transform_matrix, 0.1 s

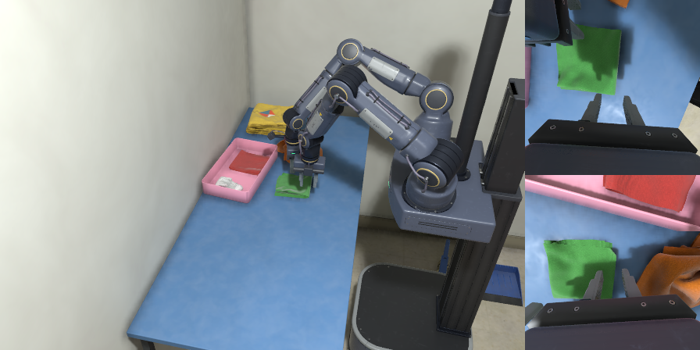R 557 -134 46, 1 1 -100, 22 -97 0, 34. L 469 -13 72, 3 -9 -100, -99 -11 -2, 39. Base. Camera 223 1352 1159, 24 -76 -60, -96 -27 -3
right matrix: 0.975 0.224 0.011 0.557 0.224 -0.975 0.005 -0.134 0.012 -0.003 -1.000 0.046; gripper: 0.034
left matrix: 0.106 -0.994 0.033 0.469 -0.990 -0.108 -0.092 -0.013 0.095 -0.023 -0.995 0.072; gripper: 0.039
base: 0.000 0.000 0.000

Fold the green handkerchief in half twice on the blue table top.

right matrix: 0.996 0.086 0.006 0.559 0.086 -0.996 0.012 -0.134 0.007 -0.011 -1.000 0.039
